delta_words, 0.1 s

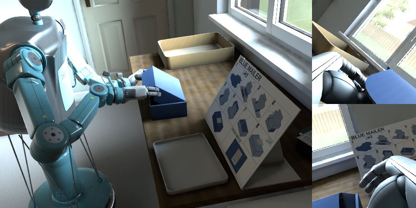R -79 551 1046, 46 48 75, 89 -18 -43, 46, tips 15 16 124, 21 77 125, 4 78 125. L -60 604 1301, 97 5 -23, -23 13 -96, 0, tips 17 -40 124, 22 -54 126, 4 -54 124. Base. Camera 1457, -5 50 86, 99 10 0

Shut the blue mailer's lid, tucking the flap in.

R right 2 up 26 away 30 tipnear 12 ccw 8 tipleft 1 close 1t500500500m500499500 L down 1 tipaway 0t497479490i497520491m500499500 B500500500
